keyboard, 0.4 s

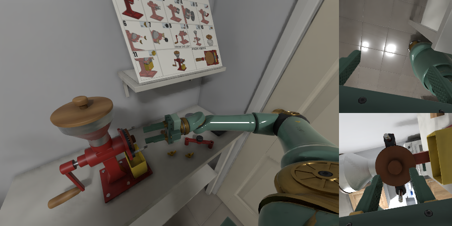R -79 298 292, -94 1 -33, 1 100 1, 46. L -515 274 -159, 0 100 0, 82 0 57, 110. Base. Head -34 34. Camera 456, 0 56 83, 100 0 0

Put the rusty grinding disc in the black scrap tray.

R> a10 r1 s3
